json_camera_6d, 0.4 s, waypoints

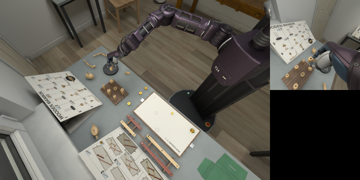R -137 -135 779, -18 74 65, -87 -42 24, 6, tips 13 24 105, 13 49 106, 6 37 57, -8 34 50, -18 34 45. Base. Camera 1606, -2 -46 -89
{"arm": {"position": [-0.137, -0.135, 0.779], "rotation": [-0.452, 0.524, -0.722, -0.874, -0.422, 0.240], "gripper": 0.006, "thumb": [0.013, 0.024, 0.105], "index": [0.013, 0.049, 0.106], "middle": [0.006, 0.037, 0.057], "ring": [-0.008, 0.034, 0.050], "little": [-0.018, 0.034, 0.045]}, "base": [0.000, 0.000, 0.000]}

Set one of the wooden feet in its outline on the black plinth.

{"arm": {"position": [-0.137, -0.136, 0.779], "rotation": [-0.452, 0.524, -0.722, -0.874, -0.423, 0.240], "gripper": 0.000, "thumb": [0.014, 0.031, 0.104], "index": [0.014, 0.042, 0.104], "middle": [0.006, 0.037, 0.056], "ring": [-0.008, 0.035, 0.049], "little": [-0.018, 0.034, 0.045]}, "base": [0.062, 0.023, -0.173]}
